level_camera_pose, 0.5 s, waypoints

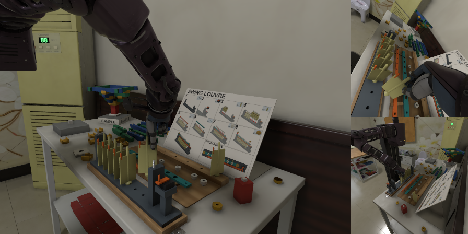R -59 215 563, 0 100 -1, -20 0 98, 0, tips 13 29 104, 19 42 105, 6 40 105, -8 34 48, -18 34 43. Base. Camera 1143, 1 23 97, 100 -2 0
R485554391500600499480500598000t500500500i500500500m500500500r500500500l500500500 B500500500

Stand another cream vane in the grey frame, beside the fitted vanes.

R477554385500600500433500574000t500513495i499494497m499493497r500501499
